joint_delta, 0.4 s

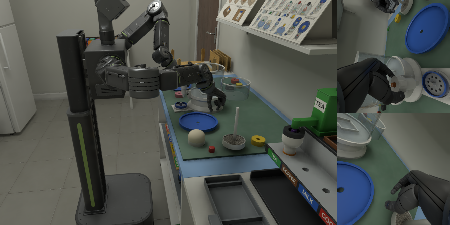R joints 119 69 -122 119 74 -50 38, 502 -257 130, 0 0 -100, 95 32 0, 9, tips 13 24 105, 13 55 105, 6 36 62, -8 34 55, -18 34 49. L joints 132 13 -124 133 61 -65 82, 420 25 146, 28 38 -88, -80 60 1, 20, tips 13 -16 104, 13 -61 105, 5 -37 61, -8 -34 54, -18 -33 49. Torso joints 639. Base. Camera 173 -1239 603, 12 89 -43, 99 -13 -1

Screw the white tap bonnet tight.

R500499500500500499500501t500499500i500500500m500500500r500500500l500500500 L512461499477552473552484t500487497i502515496m500500496r500500497l501500497 B500500500
